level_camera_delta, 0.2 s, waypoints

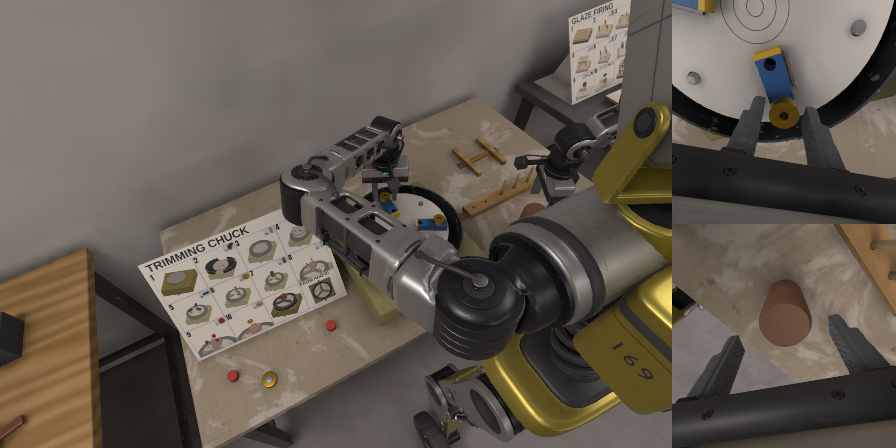R 444 762 578, 0 100 0, 8 0 100, 84. L 46 715 607, 0 100 0, -100 0 7, 37. Base. Camera 895, -10 80 59, 99 12 0

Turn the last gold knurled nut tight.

R500500500 L500500500500487500500 B500500500
